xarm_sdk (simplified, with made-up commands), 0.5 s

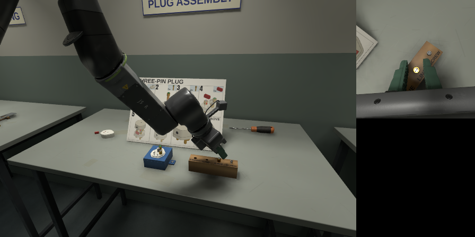R 649 -319 79, 41 -40 -82, -69 -73 0, 24. Base. Camera 130 -383 417, 86 34 -39, 36 -93 -3
arm.set_servo_cartesian([649.2, -318.8, 79.2, 179.7, -34.9, -43.3])
arm.set_gripper_position(188)
base.move(0.0, 0.0, 0.0)

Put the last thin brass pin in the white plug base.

arm.set_servo_cartesian([648.9, -318.9, 65.7, 180.3, -34.9, -44.0])
base.move(0.1, 0.1, 0.0)
